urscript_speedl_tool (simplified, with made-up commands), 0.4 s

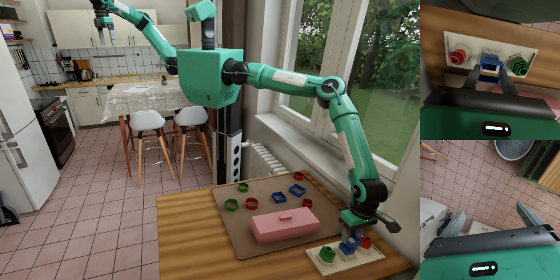R -554 48 1289, 0 100 0, 75 0 -66, 110. L 479 659 523, 1 100 1, -97 1 -25, 43. Base. Camera 757, -1 45 89, 100 2 0

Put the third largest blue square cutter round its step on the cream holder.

right: speedl(in_tool([0.000, 0.000, 0.000, 0.00, 0.00, 0.00]), a=5)
right: rq_move(0)
left: speedl(in_tool([-0.001, 0.002, 0.048, 0.00, 0.00, 0.02]), a=5)
left: rq_move(169)
set_base([0.000, 0.000, 0.000])
